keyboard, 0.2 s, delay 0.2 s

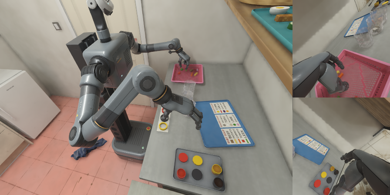R 78 415 304, 1 100 0, 98 -1 -17, 96, tips 17 -13 122, 29 106 123, 6 107 125, -18 107 121. L 260 668 1055, 0 100 0, -79 0 61, 25, tips 16 -18 124, 26 -75 125, 6 -44 75, -13 -40 66. Base. Camera 780, -9 69 72, 99 13 0

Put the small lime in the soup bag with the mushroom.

L> d5 f8 w41
